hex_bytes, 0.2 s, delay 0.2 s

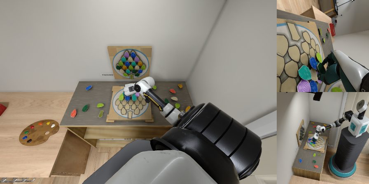R -71 666 508, -14 84 53, -96 2 -29, 16, tips 15 26 124, 15 70 125, 7 44 68, -10 41 61, -21 41 55. Base. Head -40 52. Camera 746, 0 79 61, 100 0 0

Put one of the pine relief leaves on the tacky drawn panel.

88B99D7FA80C800819FDE800800800800800800800800800800800800800800800800800800800800
